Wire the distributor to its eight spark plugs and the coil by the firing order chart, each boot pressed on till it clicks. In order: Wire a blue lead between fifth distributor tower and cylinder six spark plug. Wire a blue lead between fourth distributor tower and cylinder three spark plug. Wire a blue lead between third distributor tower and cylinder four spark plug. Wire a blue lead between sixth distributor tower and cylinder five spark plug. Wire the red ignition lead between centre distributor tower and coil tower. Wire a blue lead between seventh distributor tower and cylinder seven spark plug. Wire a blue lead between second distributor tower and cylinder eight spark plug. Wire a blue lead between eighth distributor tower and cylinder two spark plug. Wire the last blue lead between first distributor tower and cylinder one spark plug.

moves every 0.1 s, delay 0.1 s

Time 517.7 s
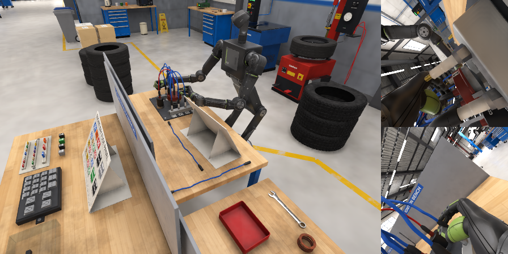C536 R436687654520493402402491480010t516535624i524559626m506560626r490543556l478542551e523685709 L478681622404498529471507404007t506462622i524441627m507438627r490457556l478458551e589690588

Rt504535482i496480491 L500507496t500502500i500498500m500498500
R500502499m496480490 L500502498t502504500i499496499m500497499
R502503499t502536481 L501494500t504510501i500491499m500493498r500501502l500501501
R504506500 L502492501t506510501i499492498m500494497r500500504l500502504
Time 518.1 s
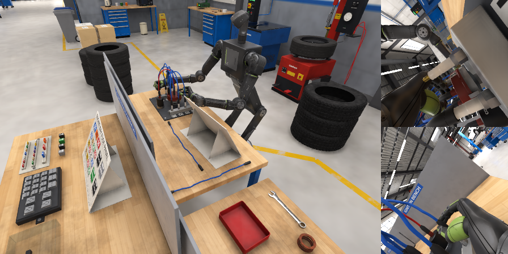C536 R435687654521493402402491480009t518535624i523558625m510558625r490543556l478542551e523685709 L477682622404501528472506404013t506464622i524437627m506434628r490457556l478458551e590690588

R505508499 L502494502t506507501i500496499m500497498r500501504l500501503
R505510499 Lt505503501i500501500m500502500r500503504l501501505
R505512498 Lr500502504l501501504
R505514498t501535482m494480488 Lt502500500i500502500r500501505l501501504
